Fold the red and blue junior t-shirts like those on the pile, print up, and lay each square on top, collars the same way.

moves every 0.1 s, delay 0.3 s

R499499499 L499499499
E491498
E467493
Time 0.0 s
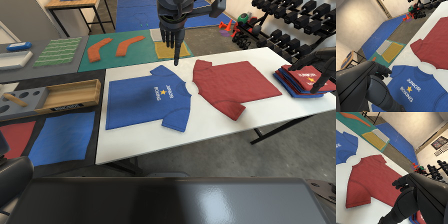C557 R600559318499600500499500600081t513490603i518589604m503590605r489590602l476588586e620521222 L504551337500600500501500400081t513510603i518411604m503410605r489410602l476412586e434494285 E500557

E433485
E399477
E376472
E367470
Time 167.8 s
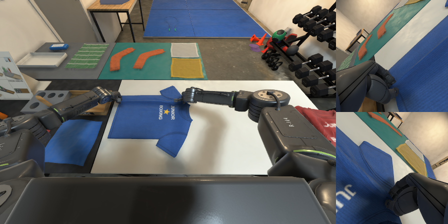C557 R524653368500600500499500600002t513535603i517549604m503549604r490546603l477547592e581576303 L416653368500600500501500400001t513466603i517452605m504452604r489456602l477454592e390580279 E500557

R501480500m500498500l500499500 L501479499t500493498m500502500
R501480500501500500500e504487502 L501479499502500500500
R501480499501500500500r500499499 L501479499r500501500
R502481499m500498499 L501481499m500502499l500501500
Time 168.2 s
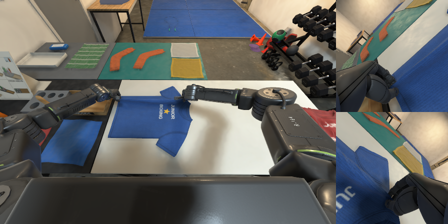C557 R525647368500600501499499600002t513534603i517549605m503549604r490546603l477547592e583574303 L416647368500600501500501400001t513466603i518453605m504452604r489456602l477455592e388578278 E500557

R502482499501500500500t500507498 L502483499501500500500t500493497i499507498
R501485499501500500500i500495498r500499500 L502486500r500501500
R501488499 L501488499
Rm500497499l500499500
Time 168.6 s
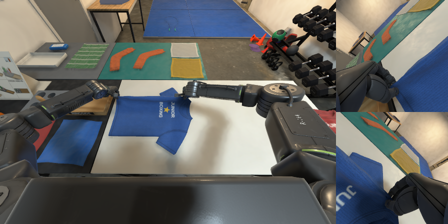C557 R525641368500600502499498600002t513534603i517549605m503548605r490545602l477546592e584570303 L416641368500600503500503400000t513465603i518452605m504453605r489457602l477455592e386575277 E500557

L500495499t501492497
hold
hold
Rt501508497r500499500
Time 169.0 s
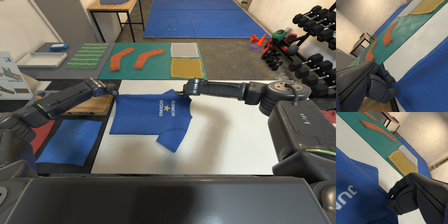C557 R525637368500600503499497600002t513535603i517549605m503548605r490545602l477546592e585568303 L416637368500600503500503400000t513466603i517453605m504454604r489458602l477456592e386574277 E500557

Ri500494498
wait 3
L502499499
hold
hold
R501499499
hold
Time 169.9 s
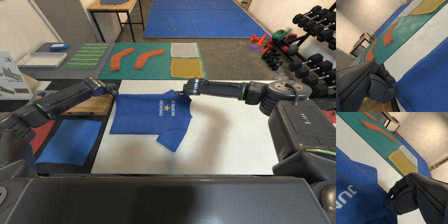C557 R525637368500600503499497600001t514534603i518549605m503548605r489544602l477545592e585568303 L416637368500600503500503400000t513466603i517453605m504454604r489458602l477456592e386574277 E500557

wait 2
R502496500501500500500 L501496499
R503493501 L502493500501500500500
R504490502 L504490501
R505488502501500500500 L505488502502500500500
R505486502 L506486503
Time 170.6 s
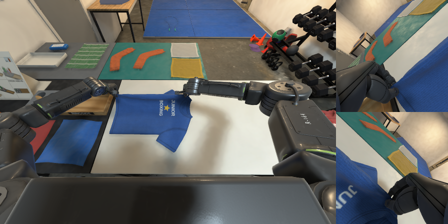C557 R525637369500600503499497600001t514534603i518549605m503548605r489544602l477545592e586568303 L417637368500600503500503400000t513466603i517453605m504454604r489458602l477456592e386574277 E500557

R506485503502500500500 L506484504502500500500
R507483504 L507483504
R508483505502500500500 L507482504502500501500
R508481505502500500500 L508481504e502493506
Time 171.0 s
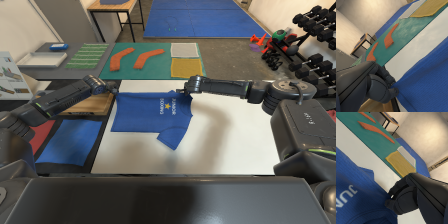C557 R527633370500600504499496600001t514535603i518549605m503548605r489544602l477545592e587566303 L418633369500600505500505400000t513466603i517453605m504454604r489458602l477456592e386573277 E500557

R508480505502500500500 L508480505502500500500e502492506
R508479505503500500500 L508479506502500500500
R509478506 L508478506503500500500
R509478506503500500500 L509477506503500500500
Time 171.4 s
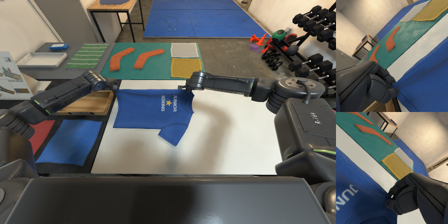C557 R529627372500600507499493600001t514535603i518549605m503548605r489544602l477545592e589564302 L420627371500600507500507400000t513466603i517453605m504454604r489458602l477456592e386571279 E500557

R510476507e506487498 L510476507503500500500
R510476507503500500500e504488499 L510476507503500500500
R510476508503500500500e504487499 L510475508503500500500
R510475509503500500500 L510475508503500500500
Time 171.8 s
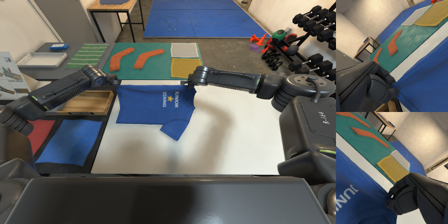C557 R531620374500600510499490600001t514535603i518549605m503548605r489544602l477545592e591560301 L423621374500600510500510400000t513466603i517453605m504454604r489458602l477456592e386570280 E500557

R511475509503500500500 L511474509503500500500
R511473509503500500500 L511473509503500500500
R512473509504500500500 L511473510503500500500
R512473510504500500500 L511473510504500500500
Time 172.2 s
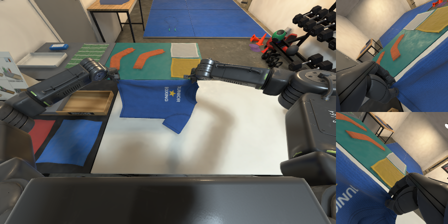C557 R535613377500599512499488599001t514535603i518549605m503548605r489544602l477545592e593556301 L426613377500599513500513401000t513466603i517453605m504454604r489458602l477456592e388568282 E500557

R511473510504500500500 L511473510504500500500
R511472511504500500500 L512472510504500500500
R511472511504500500500 L512472511504500500500
R512473511504501500500 L511473511504500500500
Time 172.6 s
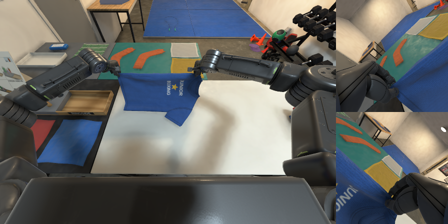C557 R538604381500599516499484599001t514535603i518549605m503548605r489544602l477545592e595553299 L429604380500599516500516401000t513466603i517453605m504454604r489458602l477456592e390566285 E500557

R512473511504501500500e501489499 L512472511504500500500
R513472511504500500500e500489500 L512472511504500500500
R512472511504500500500e500487499 L512471512504500500500
R512473512504500500500 L512473512504500500500e512490513
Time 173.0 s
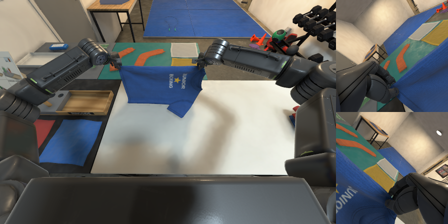C557 R542595385500598521500479598001t514535603i518549605m503548605r489544602l477545592e596550299 L433595385500598520500520402000t513466603i517453605m504454604r489458602l477456592e393564289 E500557

R512472512504500500500 L512472512504500500500
R512472512504500500500 L512472512505500500500
R512472512504500500500 L511472512505500500500
R512473513505500500500 L512473512505500500500
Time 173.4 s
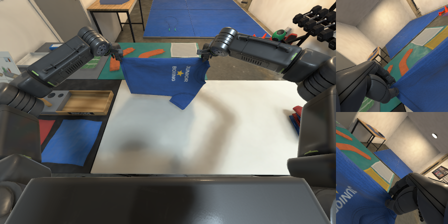C557 R546586389500597525500475597001t514535603i518549605m503548605r489544602l477545592e596545298 L437586389500597524500524403000t513466603i517453605m504454604r489458602l477456592e396560293 E500557

R511474513505500500500 L511474513504500500500
R511475513505500500500 L512475513504500500500
R511475513504500500500 L511475513504500500500
R511476513504500500500 L510476513504500500500
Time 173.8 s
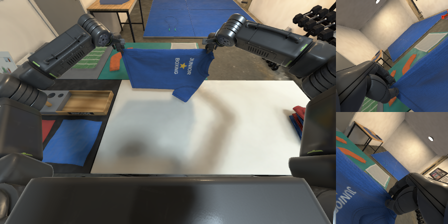C557 R549577394500596529500471596001t514535603i518549605m503548605r489544602l477545592e596543298 L440577394500596529500529404000t513466603i517453605m504454604r489458602l477456592e400557296 E500557

R511477513504500500500 L510477513505500500500
R511479513504500500500 L510479513505500500500
R510480513505500500500 L510480513505500500500
R509481513505500500500 L510481513504500500500
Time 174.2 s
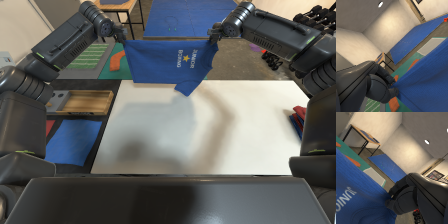C557 R553570399500594533500467594001t514535603i518549605m503548605r489544602l477545592e595541298 L444569399500594533500533406000t513466603i517453605m504454604r489458602l477456592e405554300 E500557

R508482513505500500500 L509482513504500500500
R508484512504500500500 L509484512504500500500
R508485512504500500500 L508485512504499500500
R508487512504501500500 L507487512504499500500
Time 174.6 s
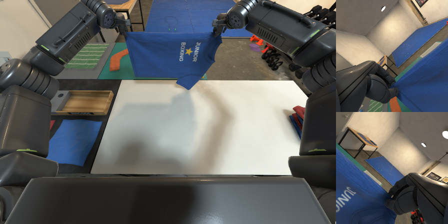C557 R556563404500593538499462593001t514535603i518549605m503548605r489544602l477545592e593540299 L447563404500593538500538407000t513466603i517453605m504454604r489458602l477456592e410552303 E500557

R507488512504501500500 L507488512504500500500
R507489512504500500500 L506489512504500500500
R506490512503500500500 L506490512504500500500
R505491511503500500500 L505491511
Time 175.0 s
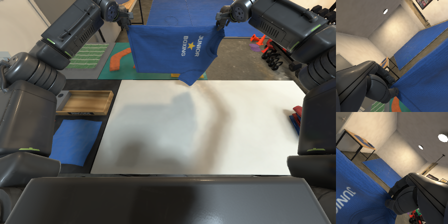C557 R559559409500591542500458591001t514535603i518549605m503548605r489544602l477545592e590540301 L450559408500591541501541409000t513466603i517453605m504454604r489458602l477456592e415550305 E500557

R505493510503500500500 L504493510503500500500
R504494509503500500500 L504494509503500500500
R503494507503500500500 L503494507
R502495504 L502495504502500500500
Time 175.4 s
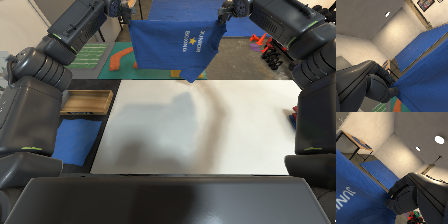C557 R561556413500590545500455590001t514535603i518549605m503548605r489544602l477545592e587539303 L452556413500590545500545410000t513466603i517453605m504454604r489458602l477456592e420548307 E500557

L501497501
hold
hold
hold
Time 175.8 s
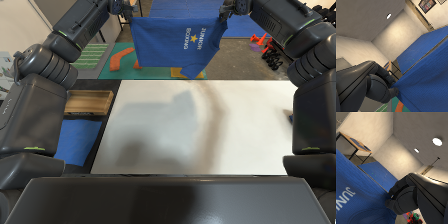C557 R562554416499588547500453588001t514535603i518549605m503548605r489544602l477545592e585539304 L453554416500588547500547412000t513466603i517453605m504454604r489458602l477456592e423547308 E500557

hold
hold
R499499497 L499499497
hold
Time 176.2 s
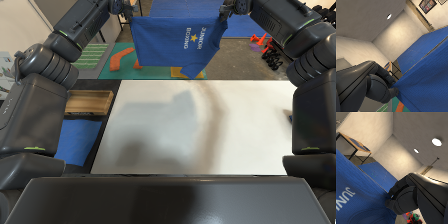C557 R562554416500588547500453588001t514535603i518549605m503548605r489544602l477545592e585539304 L453554416500588547500547412000t513466603i517453605m504454604r489458602l477456592e423547308 E500557

hold
hold
hold
hold
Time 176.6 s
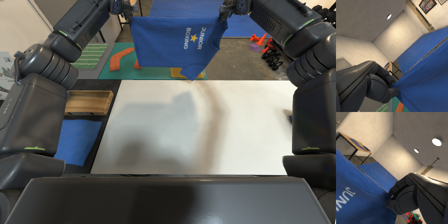C557 R562554416500588547500453588001t514535603i518549605m503548605r489544602l477545592e585539304 L453554416500588547500547412000t513466603i517453605m504454604r489458602l477456592e422547308 E500557

hold
hold
hold
hold
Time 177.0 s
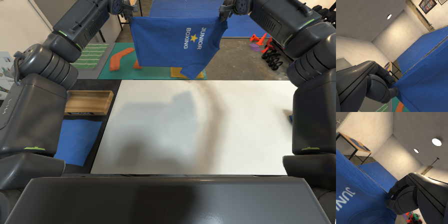C557 R562554416500588547500453588001t514535603i518549605m503548605r489544602l477545592e585539304 L453554416500588547500547412000t513466603i517453605m504454604r489458602l477456592e422547308 E500557

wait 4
R500501498 L499501498
R500502498 L499502498
R500504497 L499504498
R499504497 L500504497
R499505497 L500505497
R499505496 L500505496
R499506496e500500500 L500506496
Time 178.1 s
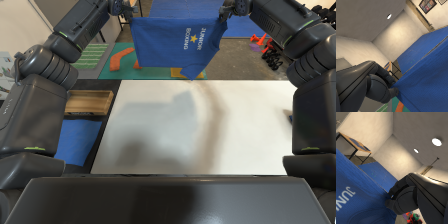C557 R562555416500588547500453588001t514535603i518549605m503548605r489544602l477545592e586540303 L453555416500588547500547412000t513466603i517453605m504454604r489458602l477456592e422548308 E500557

R500506495 L500507495
R500507495 L500507495
R500507494 L499507494
R500508494 L499508494e497502500
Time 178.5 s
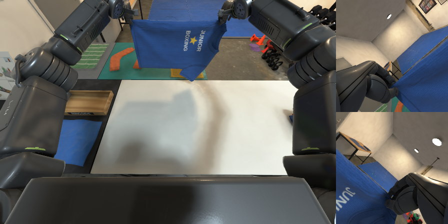C557 R562558415500588547500453588001t514535603i518549605m503548605r489544602l477545592e587540303 L453558415500588547500547412000t513466603i517453605m504454604r489458602l477456592e421550307 E500557

R499508493 L499509494
R499509493 L500509493
R500510492 L500509492
R500510491 L499509491
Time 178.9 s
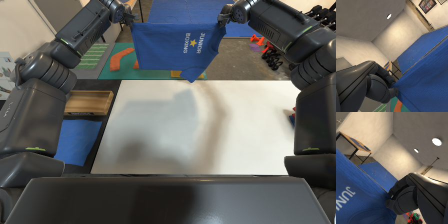C557 R562560414500588547500453588001t514535603i518549605m503548605r489544602l477545592e589541302 L453560414500588547500547412000t513466603i517453605m504454604r489458602l477456592e419551307 E500557

R500510490 L499510490
R500510488 L499510488
R499510486 L500511486
R499510483 L500511484
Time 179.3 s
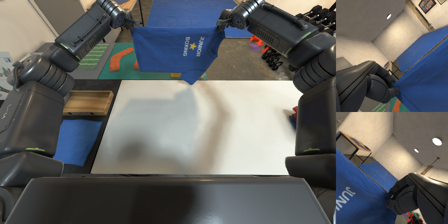C557 R562564412500588547500453588001t514535603i518549605m503548605r489544602l477545592e592543301 L453564412500588547500547412000t513466603i517453605m504454604r489458602l477456592e416553306 E500557

R499511482 L500511482
R500512480 L499512480
R500512479 L500512479
R500513478 L499513478
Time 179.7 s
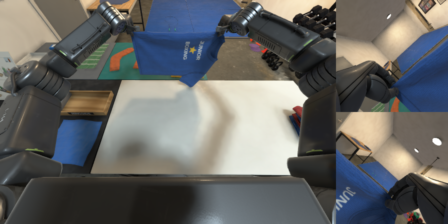C557 R562568407500588547500453588001t514535603i518549605m503548605r489544602l477545592e596545298 L453568407500588547500547412000t513466603i517453605m504454604r489458602l477456592e412556303 E500557

R499514478 L499514478
R499515478 L500515478
R500516477e512505489 L500517478e487506491
R499519477 L500518477e487508490
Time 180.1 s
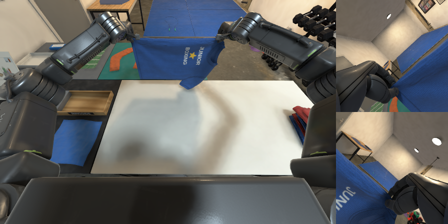C557 R562572401500588547500453588001t514535603i518549605m503548605r489544602l477545592e601548294 L453572401500588547500547412000t513466603i517453605m504454604r489458602l477456592e406560300 E500557

R500520476 L500520476e486508489
R500522475 L499522475e487513488
R500522474 L499523474500500500500e487512488
R499524473 L499525473
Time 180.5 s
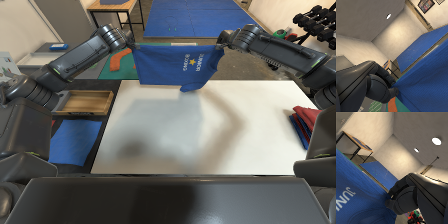C557 R562578394500588547500453588001t514535603i518549605m503548605r489544602l477545592e606550290 L453578394500588547500547412000t513466603i517453605m504454604r489458602l477456592e401562297 E500557

R500525473501500500500 L499525473
R500526472 L500526473501500500500
R499526472 L500527472
R499527472501500500500 L500528472501500500500
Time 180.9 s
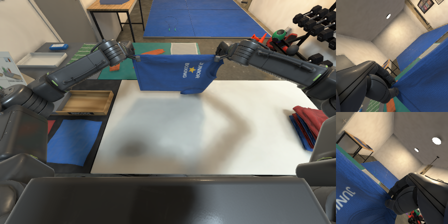C557 R562586386500588548500452588001t514535603i518549605m503548605r489544602l477545592e610553285 L453586385500588548500548412000t513466603i517453605m504454604r489458602l477456592e397566292 E500557

R499528472 L500527471
R500528472501500500500 L499527472501500500500
R500528472 L499527472
R500527472 L499527472501500500500
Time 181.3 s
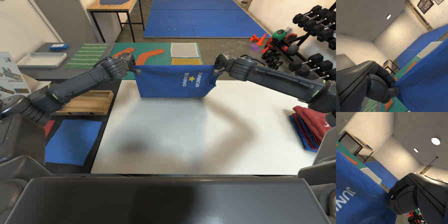C557 R562595377500587549500451587001t514535603i518549605m503548605r489544602l477545592e614558280 L453595377500587549500549413000t513466603i517453605m504454604r489458602l477456592e393571287 E500557

R500527472501500500500 L500527472
R499526472e506508488 L500526473e493509486
R500525473 L500526473501500500500e494509487
R499525473 L500525473
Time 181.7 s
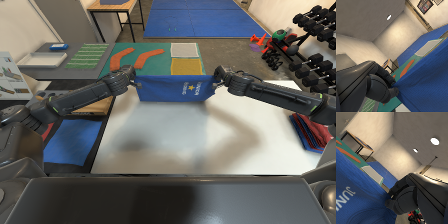C557 R562604368500587550500450587001t514535603i518549605m503548605r489544602l477545592e617562275 L453604368500587550500550413000t513465603i517453605m504454604r489458602l477456592e390576282 E500557

R500525473501500500500 L500526473
R500526473 L499525474
R500525473 L500526474501500500500
R500525474501500500500 L499526474
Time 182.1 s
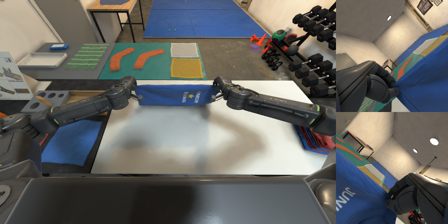C557 R562613360500586550500450586001t514535603i518549605m503548605r489544602l477545592e619565271 L453613359500586551500551414000t513465603i517453605m504454604r489458602l477456592e388579277 E500557

R499525474 L500526473
R499525474 L499525474501500500500
R500525475501500500500 L500524474
R500524475 L500523475
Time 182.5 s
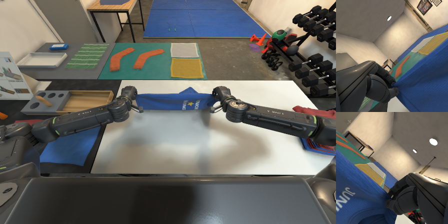C557 R562621351500586552500448586001t514535603i518549605m503548605r489544602l477545592e620568267 L453622351500586551500551414000t513465603i517453605m504454604r489458602l477456592e387583273 E500557

R500523476e500507495 L500523476e498507490
R500521477e500506496 L500522477501500500500e499506491
R500520478e500506496 L499521478
R500519479e499507496 L499520479
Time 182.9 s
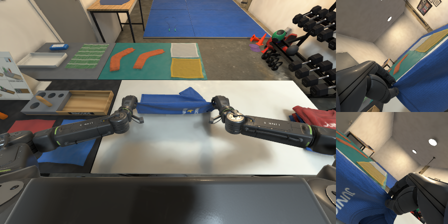C557 R562630344500585552500448585001t514535603i518549605m503548605r489544602l477545592e620571265 L453630343500585552500552415000t513465603i517453605m504454604r489458602l477456592e386587268 E500557

R500518480501500500500 L499518480
R499516481 L500516481
R499515482 L500515483
R500514483 L500514484
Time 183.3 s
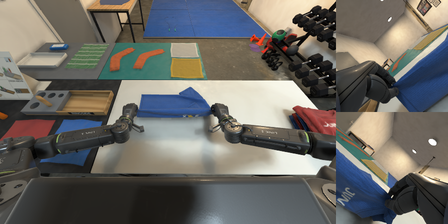C557 R562636337500585552500448585001t514535603i518549605m503548605r489544602l477545592e620573263 L453636337500585553500553415000t513465603i517453605m504454604r489458602l477456592e386589265 E500557

R500513485 L500513485
R500512486 L500511485
R500511486 L499511486
R500510487 L499510487
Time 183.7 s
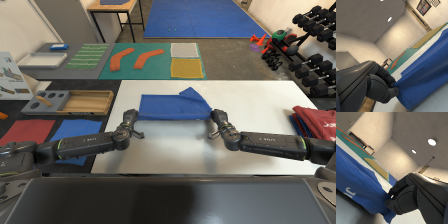C557 R562641332500585553500447585001t514535603i518549605m503548605r489544602l477545592e620576262 L453641331500585553500553415000t513465603i517453605m504454604r489458602l477456592e386591263 E500557

R499509488 L499510488
R499508489 L500509489
R499508489 L500508489
R500507490 L500507490
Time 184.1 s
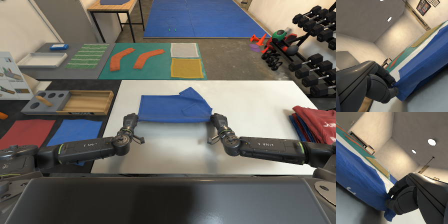C557 R562645328500585553500447585001t514535603i518549605m503548605r489544602l477545592e620577261 L453645327500585553500553415000t513465603i517453605m504454604r489458602l477456592e386593261 E500557

R500507490 L500506490
R500506492 L500506491
R500505492 L500506492
R500505493 L499505493
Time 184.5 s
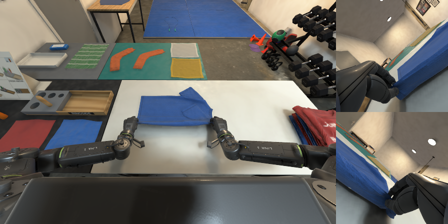C557 R562648324500585553500447585001t514535603i518549605m503548605r489544602l477545592e620578260 L453647324500585553500553415000t513465603i517453605m504454604r489458602l477456592e386594259 E500557

R500504493 L499504493
R500504493 L499503494
R500503494 L500503494
R500503494 L500503495
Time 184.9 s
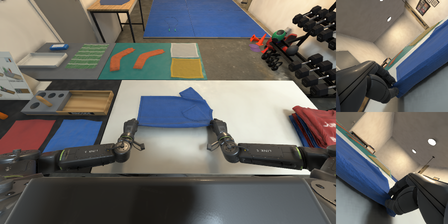C557 R562649322500585553500447585001t514535603i518549605m503548605r489544602l477545592e619579259 L453649322500585553500553415000t513465603i517453605m504454604r489458602l477456592e386595258 E500557

L500502495
R500501497
R500500498
L500500499
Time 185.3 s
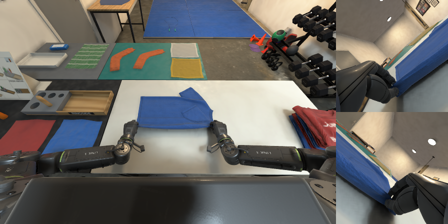C557 R562651321500585553500447585001t514535603i518549605m503548605r489544602l477545592e619580259 L453651320500585553500553415000t513465603i517453605m504454604r489458602l477456592e386595258 E500557

L500500499
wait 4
R500500500 L500500500
hold
hold
R500499500
hold
hold
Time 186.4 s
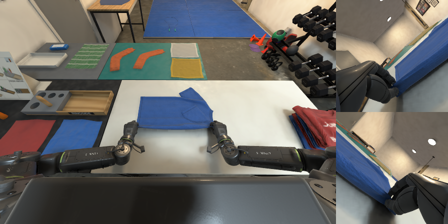C557 R562651321500585553500447585001t514535603i518549605m503548605r489544602l477545592e619580259 L453651320500585553500553415000t513465603i517453605m504454604r489458602l477456592e386595257 E500557

Rt500507498i500495499 Lt500493498i500506498
Rt500506498 Lt500499500i500502499m500499500r500496500l500496500
R500499498499500500500t500503499i500496499m501499500r500502500l500502500 Lt500505501i500498499m500497500r500492500l500494500
Rt499497500i500500499m501502500r500505500l500505500 L500499499499500500500t499506502i500497500m500496501r500492500
Rt499492501i500504500m500505500r500508500l500508500 L500499498t499509501i500494500m500494501r500492500l500493500
R500500499499500500500i500503500m500503500r500506500l500505500 Lt500505501i500496501m500497501r500496500
Rt499491501i500507501m500506501r500508500l500506500 L499499498499500500500t500506500i500495500m500495500r500494500l500493500
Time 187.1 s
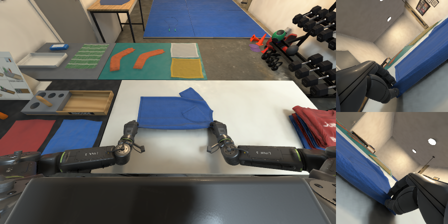C557 R562651320500585552500448585002t514534604i518548605m504548605r489546602l477547592e619580259 L453651320500585553500553415005t513469604i517451605m504451605r489451602l477451592e386595257 E500557

R500500498499500500500t500496500i500503500m500502500r500504500 Lt500502500i500499500m500499500r500498500l500497500
R499499498t500494500i500506500m500506500r500506500l500507500 L500499499499500500500t500505500i500495500m500495500r500495500l500494500
R499499498499500500500t500498500i500501500m500502500r500502500l500503500 L500499499t500501500i500498500m500498500r500499500l500498500
Rt500494500i500506500m500506500r500506500l500507500 L500499499499500500500t500506500i500494500m500494500r500494500l500494500
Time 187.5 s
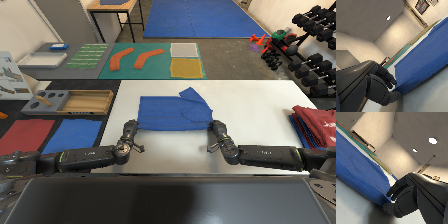C557 R562651320500586552500448586017t512525604i518554605m504554605r489554602l477555592e619580259 L453651320500586551500551414017t512476605i517446605m504446605r489445602l477444592e386595257 E500557

R500499498499500500500 L500500498
R500498495498500500500 L500499495498500500500
R500497492497500500500 L499498491497500500500e497496501
R500496488496500500500e503493498 L499496487496500500500e496494500
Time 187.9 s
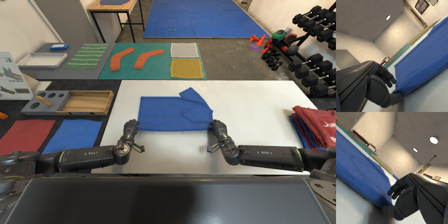C557 R562651320500586551500449586027t513520604i518559605m503559605r489560602l477562592e620579259 L453651320500586551500551414027t512480605i517441605m503441605r489440602l476439592e386595258 E500557

R500495486495500500500 L499495486495500500500
R500493486494500500500 L500493487494500500500
R500491489493500500500 L500491489493500500500
R500489493491500500500 L500489493491500500500
